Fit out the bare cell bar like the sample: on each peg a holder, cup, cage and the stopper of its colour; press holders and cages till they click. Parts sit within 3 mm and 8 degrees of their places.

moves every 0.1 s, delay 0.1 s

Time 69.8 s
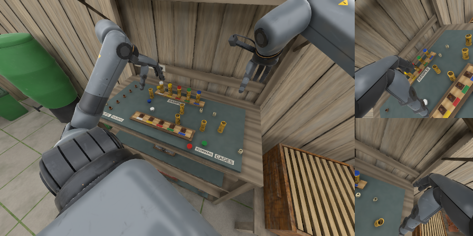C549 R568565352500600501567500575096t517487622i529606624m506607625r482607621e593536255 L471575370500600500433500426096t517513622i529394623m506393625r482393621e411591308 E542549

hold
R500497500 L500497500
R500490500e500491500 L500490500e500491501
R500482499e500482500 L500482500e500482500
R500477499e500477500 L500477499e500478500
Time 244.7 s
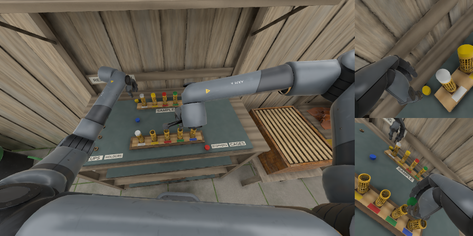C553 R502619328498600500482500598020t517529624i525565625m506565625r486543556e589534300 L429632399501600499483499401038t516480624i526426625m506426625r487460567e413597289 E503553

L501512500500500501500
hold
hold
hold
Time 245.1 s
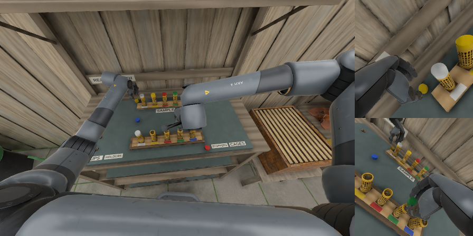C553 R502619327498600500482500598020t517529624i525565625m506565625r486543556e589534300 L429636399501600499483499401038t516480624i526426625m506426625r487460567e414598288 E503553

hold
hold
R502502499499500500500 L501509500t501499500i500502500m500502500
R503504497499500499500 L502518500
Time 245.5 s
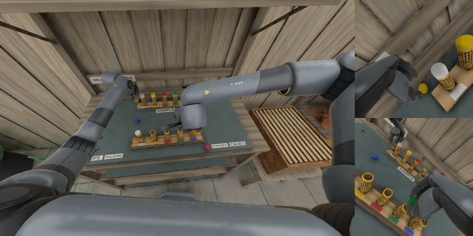C553 R502619327498600500482500598020t517529624i525565625m506565625r486543556e589534300 L429637399501600499483500401038t516480624i526426625m506426625r487460567e414598288 E503553

R502507497 L502521499
R500509499 L501518500t500499500
R500508500 L500513500
R500507500 L500509500
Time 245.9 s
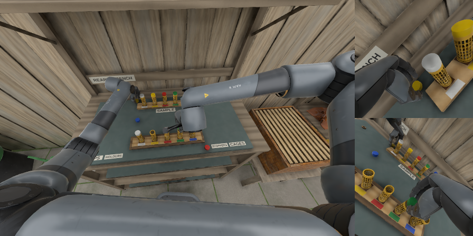C553 R502623327499600499482501598020t517529624i525565625m506565625r486543556e589536301 L430645399501600499483499401035t517479624i526428625m506428625r487460567e416600287 E503553

R500507500
R500507500500499500500
R501506499500497500500 L500500500
R501507500500495500500
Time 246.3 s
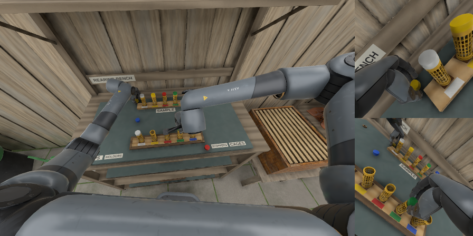C553 R502625327499600499481501598019t517528624i525565624m506564624r486543556e588537301 L430646399501600499483500401035t517479624i526428625m506428625r487460567e416600287 E503553

R501505500500499500500
R501502500499504500500
R500501500
hold
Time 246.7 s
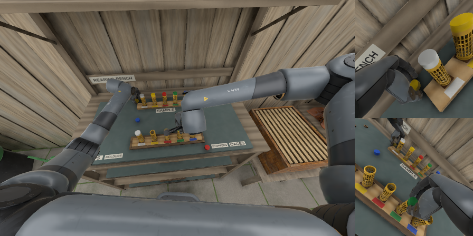C553 R502625327499600499481501598019t517528624i525565624m506564624r486543556e589538301 L430647399501600499483499401035t517479624i526428625m506428625r487460567e416600287 E503553

hold
R501501500500501500500t501505499i500498500m500498500 Lt500495500i499506500m500506500
R501500500500502500500t500499500i500499500m500499500
Ri500501500m500501500 Lt500495500i499506500m500506500
R500500500t500499500i500502500m500502500 Lt500495500i499507500m500506500
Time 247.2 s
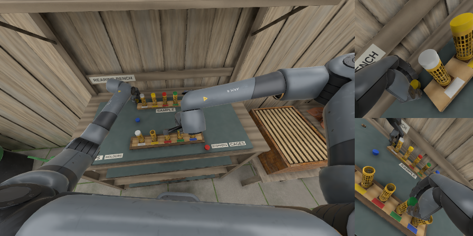C553 R502625327499600499482501598021t516527624i525565625m506565625r486543556e588538301 L430647399501600499483499401026t517475624i525433625m506433625r487460567e416600287 E503553

R500494500t500498500i500503500m500503500 Lt500496500i499506500m500506500
R500488499t500497500i500503500m500503500 Lt500501500i500502500m500503500
R501487494t500493500i501506500m500507500r500498504 Lt500495499i500503499m500501499r500500499
R502490489r500497506 Lt501490497i500504498m500502498r500500497
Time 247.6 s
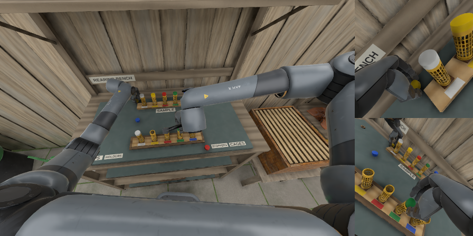C553 R502622326499600499483501598027t516525624i525569625m506568625r486543556e589536301 L430647399501600499483499401022t517475624i525437626m506437625r487460567e416600287 E503553

R502495486r500498507 Lt501488497i500505498m500503498
R502500486i500502500r500499506 Li500506498m500505498r500500497
R502505490t501500500r500500504 Lr500500497
R501508496r500500503 Lr500500497
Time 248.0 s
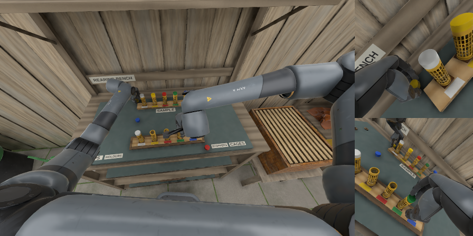C553 R503621321499600499483501598037t516519624i526573625m506573625r487540564e590535300 L430647399501600499483499401020t517472623i525437625m506436625r487460563e416600287 E503553

R500510500500498500500 Lr500500497
R501514500500496499500
R502515500499493499500m500502501 Lr500499497
R503516499498493500500
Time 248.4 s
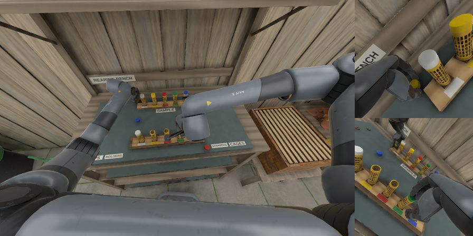C553 R503623321499600501479498598035t517520624i526572624m506571623r487540566e590536301 L430647399501600500483500401020t517472623i525437625m506436625r487460560e416600288 E503553

R501516498497500500500i500502501m500504502
R499515498496508499500i500503501m500505502 L500500502r500499498
R499507498496507498500m500506502 L499493503
R500498499496503498500 L499483502
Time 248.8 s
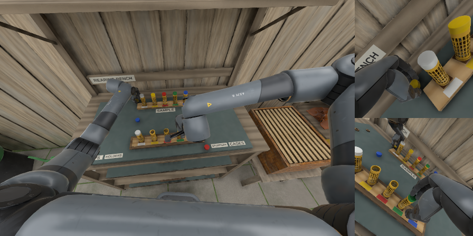C553 R503623322498600502482497598036t517520624i526572624m506572623r487540567e590537301 L430646399500600500483500401020t517472623i525437625m506436625r487458557e416600288 E503553

R500487504497504499500i500503501m500505502 L501470501
R501478510498509500500m500502502e497486499 L503460496500499500500
R502478518499514500500i500499500m500498500 L508455486500497500500
R502484525500517500500m500497499 L513458474500496500500
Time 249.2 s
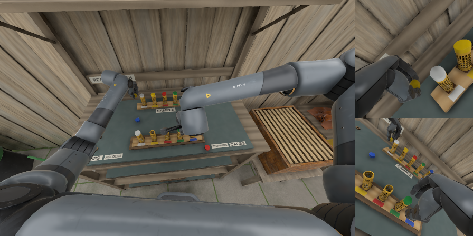C553 R504617323499600500492500600040t517520624i526576625m506577626r487540567e589533300 L430632398500600500484500401020t517472623i525437625m506436625r487458556e414599287 E503553

R504492528500518500500 L518466466500495500500
R507498528499518500500m500499499 L522474461499495500500
R511502523500518500500 L525480457499495500500
R514506517500518500500 L526484454499495500500
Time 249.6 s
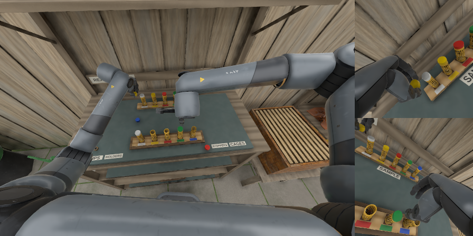C553 R506614335498600499519501598038t517520624i526574625m506574625r487540567e586533301 L439618383500600500492500400020t517472623i525437625m506436625r487458556e411603280 E503553

R519510509500518500500 L526489453499494500500
R523513500501517500500 L526492453499494500500
R526515487501514499500 L527495452499495500500e502512478
R529516474500511499500 L528497452499495500500e502511479
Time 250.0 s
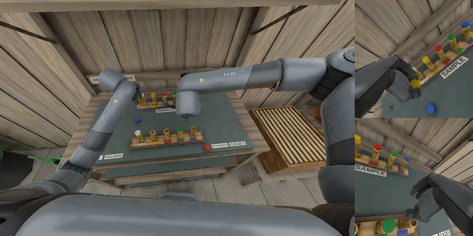C553 R515618338498600500543501590038t517520624i526574625m506574624r487540567e586536302 L449612363500600501500501400020t517472623i525437625m506436625r487458556e412609271 E503553

R531515468500509500500 L528500451499494500500
R530515467500508500500 L527502451499494500500
R527516469500507500500 L527505453499495500500
R523517471500506499500 L526508455499495500500
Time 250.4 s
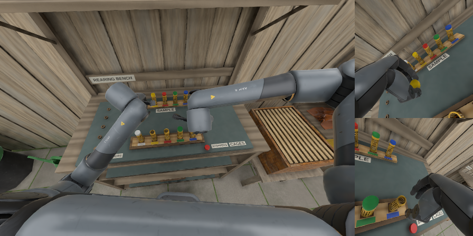C553 R527625325498600500555501584038t517520624i526574625m506574624r487540567e593538298 L460612342500600501509501400020t517472623i525437625m506436625r487458556e413614261 E503553

R522518472500505499500 L522512461499495499500
R520518474500505500500 L517514468499495499500
R515518481500505500500 L512515478499497500500
R509518489 L508514488499498500500
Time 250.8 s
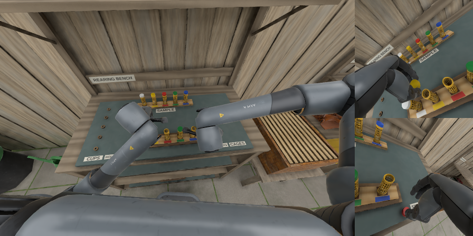C553 R536632313498600501562501579038t517520624i526574625m506574624r487540567e599541295 L469617326501600500516500401020t517472623i525437625m506436625r487458556e415617252 E503553

R503512496499502499500 L503510496
hold
R499500500500500500500
hold
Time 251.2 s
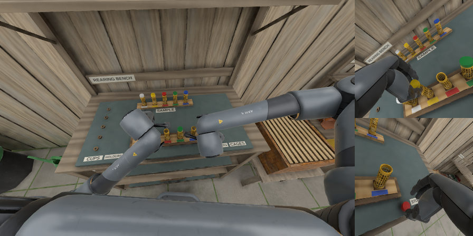C553 R538637311499600500564501577038t517520624i526574625m506574624r487540567e599544295 L470620324501600500518500402020t517472623i525437625m506436625r487458556e416618248 E503553

L501499499
R500501501t500501500i500498500m500498500 L501500499
R500508502t500504500 L499504499
R500516501t500501500 L498509499500499500500
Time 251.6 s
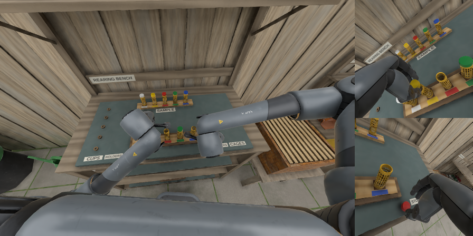C553 R538637311499600500563501577036t517520624i526573625m506573624r487540567e599544295 L470620324501600500517500402020t517472623i525437625m506436625r487458556e415618249 E503553

R500518500 L499509499
R500516500 L500508499
R501512500 L500507499
R500509499 L500507500500501500500
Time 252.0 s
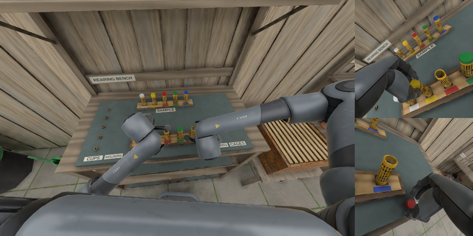C553 R538644311499600500563501577035t517521624i526572625m506572624r487540567e597549296 L469624324501600500518499402020t517472623i525437625m506436625r487458556e415617246 E503553

R500505500 L500506500500503500500
L500506500500504500500
L500504500500501500500
L500502500500497500500e500500502
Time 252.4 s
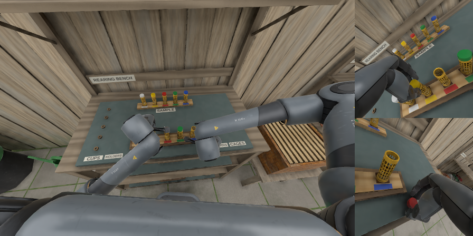C553 R538646312499600500563501577035t517521624i526572625m506572624r487540567e597550297 L470625324501600500515500401019t517472623i525437625m506437624r487458556e413617245 E503553

L500501500
hold
hold
R499499500t500505500i499495500m500495500 L500500500499499500500t501495499i500503499m500502499
L500500500499498500500t499500500i500501500m500501500
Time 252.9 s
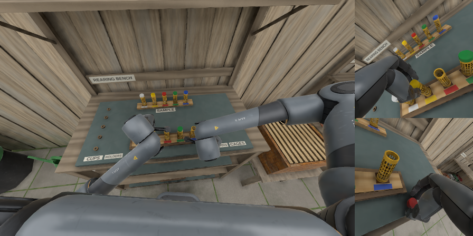C553 R538646311499600500563501577035t517521624i526572625m506572624r487540567e597550296 L469625324501600500518500402019t516473623i525437625m506437624r487458556e413617245 E503553

Rt500505500i499494500m500495500 L500500500t500501500i500499500m500499500
Rt500505500i499494500m500495500 L500499500t500501500i500498500m500498500
Rt500504500i499494500m500495500 L500494499t501502500i500497500m500498500
Rt500499500i499494500m500495500 L500488499t500503500i500497500m500497500
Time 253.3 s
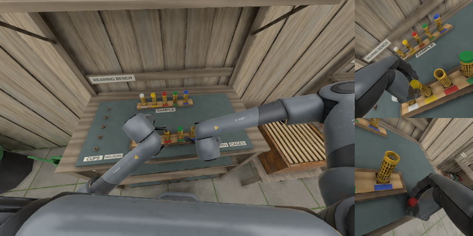C553 R538646311499600500563501577023t517527624i525566625m506566624r487540567e597550296 L470625324501600499519499402023t516474624i525436625m506435625r487458556e414617246 E503553

Rt500503499i500498499m500499499 L501486494t500507500i501491500m500492500r500501504
Rt501509498i500498499m500499499r500500498 L502489489t500505500r500502506
Rt501513497i500498499m500499499r500500497 L503495485t501503500r500502506e505503490
Rt501510498i500496499m500497499 L503501485r500500506e510505482
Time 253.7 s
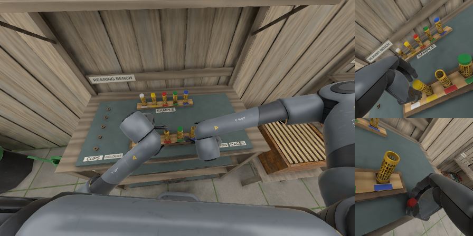C553 R538646311499600500563501577021t517527624i525563625m506564624r487540566e597550296 L470620321501600500519499402036t516480624i526428625m506428625r487459560e415618247 E503553

Rt501509498i500494498m500495498r500500497 L502505490e510505482
R500498500r500500497 L501508496r500500503e507503485
R500490500r500500497 L500511499500502500500e503502486
R500481500r500500497 L499514500499504500500r500500501e500500485
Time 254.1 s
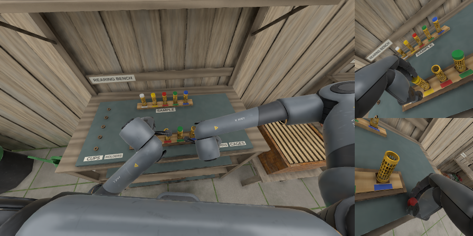C553 R538646311499600500563501577019t517528623i525564625m506565624r487540562e597550297 L471621318501600500519500402038t517480623i526426625m506426624r487460566e419620240 E503553

R500470501 L497515500499507501500e494498486
R499463501m500496499r500501497 L498516499498507501500
R499460501 L500516499497500500500
R497462504 L501514500496492500500i500500501m500497502
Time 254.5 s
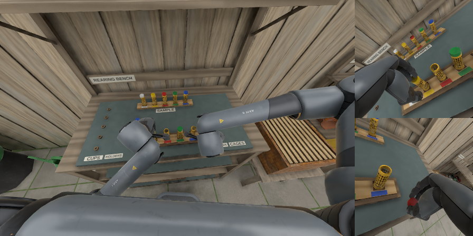C553 R538634312499600501563500577019t517528624i525563625m506565624r487541559e599543295 L470623318501600503512503401037t517481623i526426624m506428624r487460567e417619237 E503553

R490474519r500501499 L501507500
R481487535499499500500 L500498502e515506505
R476493542 L497490510e523507508
R475493542 L491484518e527507512
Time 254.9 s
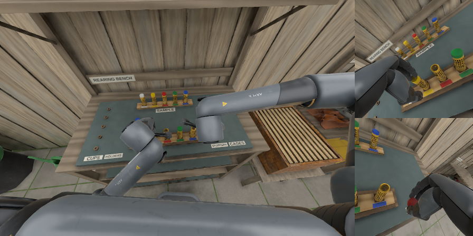C553 R534622319499600500563501578019t517528624i525564625m506565624r487542557e598536295 L470622318500600501519501402039t517481623i526426625m506426625r487460567e421620237 E503553

R477493540500499500500 L479486523499502500500m500501499e519504512
R477493539 L466491527500503500500e504501511
R476493540 L458495530500503500500e492498511
R476493540501498500500 L456497531500503500500
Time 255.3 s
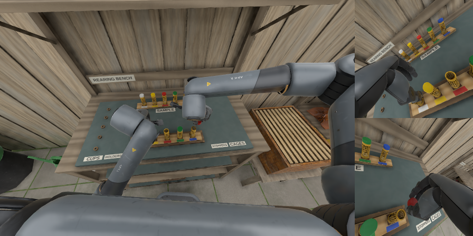C553 R523619336499600499562501578019t517528624i525564625m506565624r487542557e588537301 L462617327501600500516499401038t517481623i526426625m506426625r487460567e428622242 E503553

R476493540 L456499530500503500500
R477493537500498501500 L458500528501503500500
R475495525500492501500 L462500524501503500500
R472497510501485501500 L467499520501502501500e481493509
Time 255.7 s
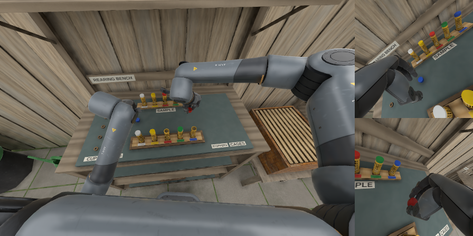C553 R513616353499600499560501580019t517528624i525564625m506565624r487542557e578538305 L444616340501600499511499401038t517481623i526426625m506426624r487460567e424621247 E503553

R471499500501482500500 L475499515501501501500e482493507
R471501494501482500500 L482499511501501500500
R473503488501482500500 L491500506
R477504483500482501500
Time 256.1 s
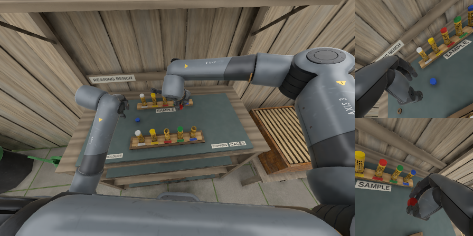C553 R501616355500600499539501592019t517528624i525564625m506565624r487542557e573538307 L432616348501600500508500400038t517481623i526426625m506426624r487460567e418618251 E503553

R480505478500483501500
R482505474500484500500
R484504469500483500500 L500500499
R486504466500483500500
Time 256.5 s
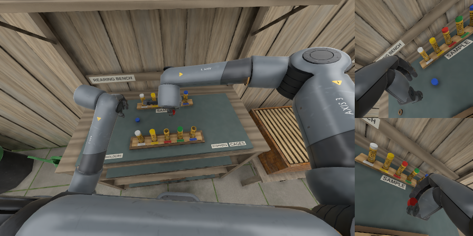C553 R491618346499600499514501599019t517528624i525564625m506565624r487542557e571538308 L431616348501600500508500400038t517481623i526426625m506426624r487460567e418618251 E503553

R489504465500484500500
R490503466499485500500
R492501473500488500500
R495501481500491500500
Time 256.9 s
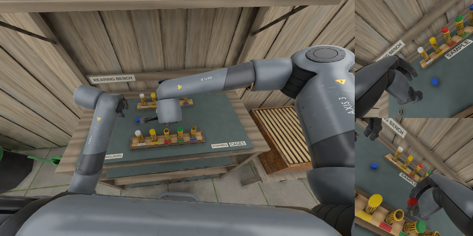C553 R486619331500600499490501599019t517528624i525564625m506565624r487542557e572537307 L431616348501600500508500400038t517481623i526426625m506426624r487460567e418618251 E503553

R497501489499495500500
hold
hold
hold
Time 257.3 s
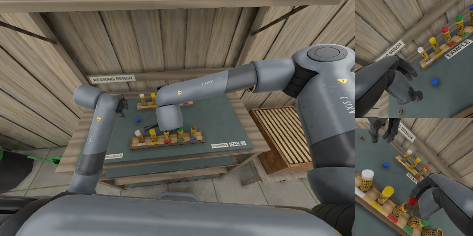C553 R485619326500600499481501598019t517528624i525564625m506565624r487542557e573537307 L431616348501600500508500400038t517481623i526426625m506426624r487460567e418618251 E503553

R501501499500500501500
R501503497
R501506497
R500508499501500500500
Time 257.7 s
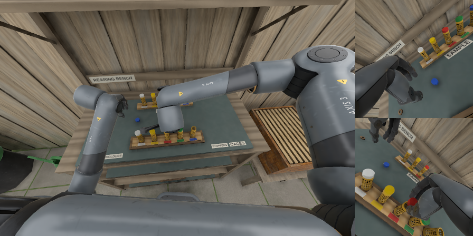C553 R485620325499600499481501598019t517528624i525564625m506565624r487542557e573537307 L431616348501600500508500400038t517481623i526426625m506426624r487460567e418618251 E503553

R500508500
R500508500
R500507500
R500507500
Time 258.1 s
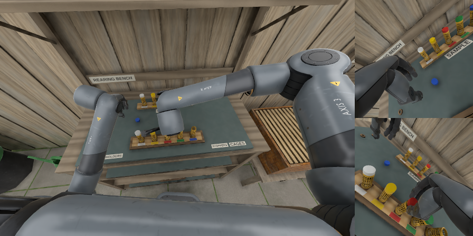C553 R485624325499600500481500598019t517528624i525564625m506565624r487542557e572539308 L431616348501600500508500400038t517481623i526426625m506426624r487460567e418618251 E503553

R500506500500497500500
R500505500500495500500
R501503500500499500500
R501500500500504500500
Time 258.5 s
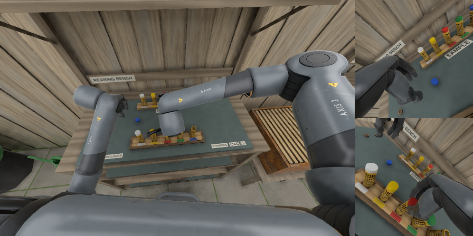C553 R485626325499600500477500597019t517528624i525563624m506564624r487542557e572540308 L431616348501600500508500400038t517481623i526426625m506426624r487460567e418618251 E503553

hold
hold
hold
R501500500500501500500t501507499i500496500r500501500 L505507505500501500500t500498500i500502499m500502500
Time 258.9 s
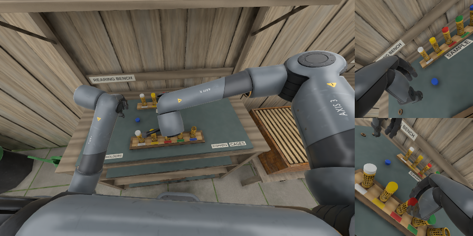C553 R485625325499600500481500598019t517528623i525563625m506565624r487542557e572540308 L431616348501600500508500400038t517481623i526426625m506426624r487460567e418618251 E503553

R500500500500502500500t500502500i500499500m500499500r500501500 L508515510500502500500t500496500i500504500r500500499
Rt500499500i500500499m500501500r500499500 L510525512500503501500t500499500i500501500r500501500
R501499500t500499500i500501500m500501500r500499500 L510532512500503501500r500500501
R501494500t500498500i500502500m500502500 L510533511500503500500t500501500r500500501
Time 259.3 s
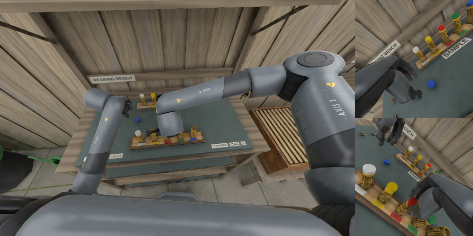C553 R485625325499600500483500598022t516527624i525564625m506566625r487542557e571540308 L435624352500600500505500400034t517478623i526428625m506428624r487460566e419618251 E503553

R500488499t500498500i500503500m500503500 L509529510
R501486494t500494500i501507500m500506500r500500502 L508521510500502500500
R502489488t501494500i501508500m500507500r500499505 L507514508500502500500
R503495485m500505500r500499505 L505507505501502500500
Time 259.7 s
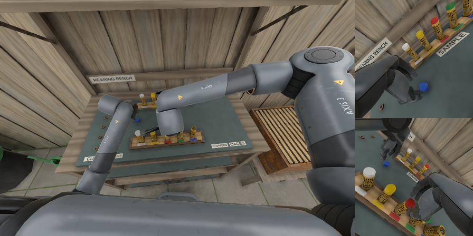C553 R485621323499600500483500598031t516523624i526570625m506570625r487542558e572538307 L439636356500600499502499400035t517479623i526428625m506428624r487460567e420619251 E503553

R503500485r500499506
R502505491r500499505
R501508497
R501510500499498500500r500500502
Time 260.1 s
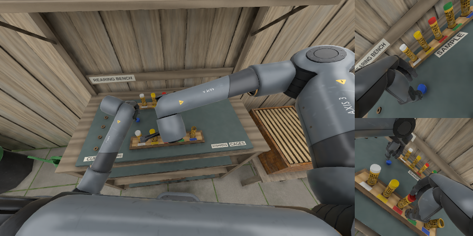C553 R486621319499600500483500598038t517520624i526574625m506574625r487540565e573537307 L440637357500600500500500400035t517479623i526428625m506428624r487460567e421619251 E503553

R501512500499496500500
R502514499499493499500
R503515499499493499500m500502501
R501516499498500499500
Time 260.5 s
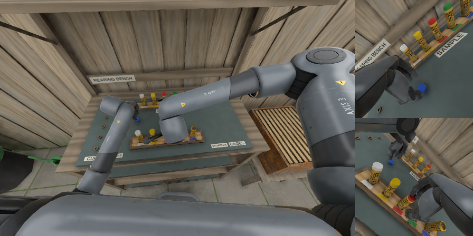C553 R486623320498600502476498597036t517519624i526573624m506572623r487540566e573538308 L439637358500600500500500400035t517479623i526428625m506428624r487460567e420619252 E503553

R499514498497508499500m500504502 L499501502
R499506498496507498500i500502501
R501498499m500504503
R506489502497501499500i500502501m500504502
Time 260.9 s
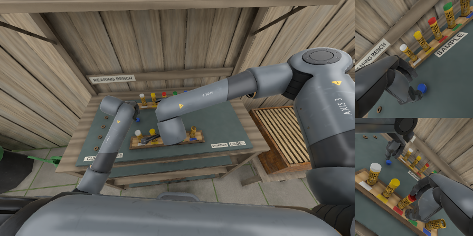C553 R486622319498600502482498598037t517519624i526574624m506573624r487540566e572539308 L439637357500600500500500400035t517479623i526428625m506428624r487460567e421619251 E503553

R513482506498502500500i500501501m500503501
R528482512499502500500i500499500m500499499
R541487518499502500500
R548492521499503500500m500498499
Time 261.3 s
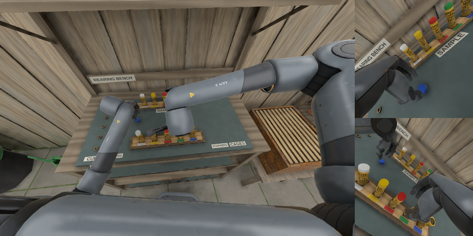C553 R495616323499600500485500599039t517519624i526574625m506576625r487540566e580534305 L440636357500600500500500400035t517479623i526428625m506428624r487460567e421619251 E503553

R550495523500503500500
R550496523500503500500
R549497523500503499500
R549498522500503499500
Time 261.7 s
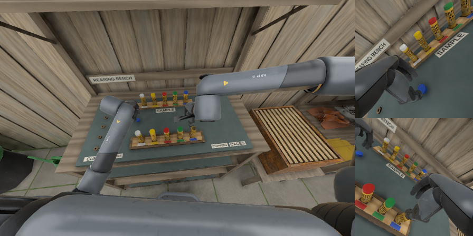C553 R516614332498600499489500599038t517519624i526574625m506574625r487540566e598530293 L439637357500600500500500400035t517479623i526428625m506428624r487460567e421619251 E503553

R549499523500503500500
R549499523500503500500
R549499522500503500500
R544499520500502500500
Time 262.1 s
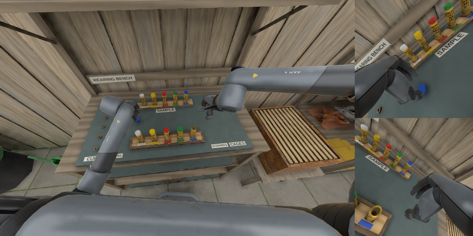C553 R537613342499600500494500600038t517519624i526574625m506574625r487540566e610529280 L439637357500600500500500400035t517479623i526428625m506428624r487460567e421619251 E503553

R537500517500502500500
R528500513
R520500509500501500500
R510500505500501500500
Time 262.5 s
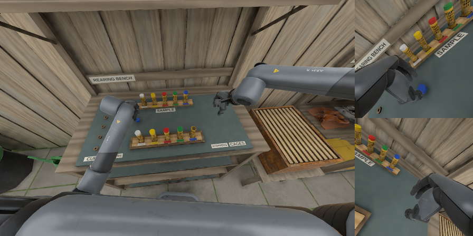C553 R552613349498600500496500600038t517519624i526574625m506574625r487540566e616529272 L439636357500600500500500400035t517479623i526428625m506428624r487460567e421619251 E503553

R503500502
hold
hold
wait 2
L500508500
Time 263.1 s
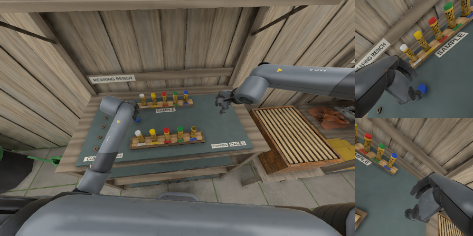C553 R553613350499600499497500600038t517519624i526574625m506574625r487540566e616530271 L439637357500600500500500400035t517479623i526428625m506428624r487460567e421619251 E503553

L500516500
L500519499
L500517499
L500513500
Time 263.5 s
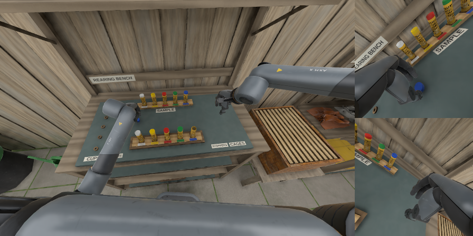C553 R553613350499600499497500600038t517519624i526574625m506574625r487540566e616530271 L439642357500600500500500400035t517479623i526428625m506428624r487460567e421620249 E503553

L500509500
L500505500
hold
hold
